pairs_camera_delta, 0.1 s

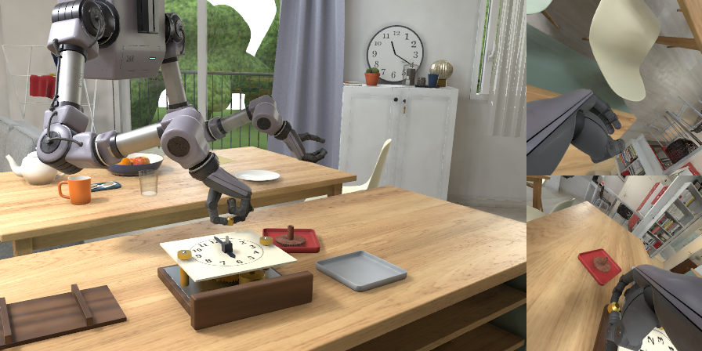R -69 107 1131, -2 97 23, 94 -6 33, 3, tips 15 33 108, 22 58 110, 5 44 64, -12 41 57, -27 39 52. L 190 -97 1728, 96 -8 25, -1 -97 -24, 17, tips 15 -31 124, 22 -62 125, 5 -63 125, -12 -63 121, -32 -64 109. Base. Camera 1301, 2 -97 -23

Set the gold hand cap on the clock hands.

R: position x=+2 y=-10 z=-54 rotation rx=+0.1 ry=+0.1 rz=-0.1 grip=-3 thumb thumb_x=+3 thumb_y=+11 thumb_z=-5 index index_x=-1 index_y=-11 index_z=-6 middle middle_x=+0 middle_y=+1 middle_z=+0 ring ring_x=+0 ring_y=+1 ring_z=-1 little little_x=+0 little_y=+1 little_z=-1 | L: position x=+0 y=+0 z=+0 grip=-1 thumb thumb_x=+0 thumb_y=+0 thumb_z=+0 index index_x=+0 index_y=+0 index_z=+0 middle middle_x=+0 middle_y=-1 middle_z=+0 ring ring_x=+0 ring_y=+0 ring_z=+0 little little_x=+0 little_y=+1 little_z=-1
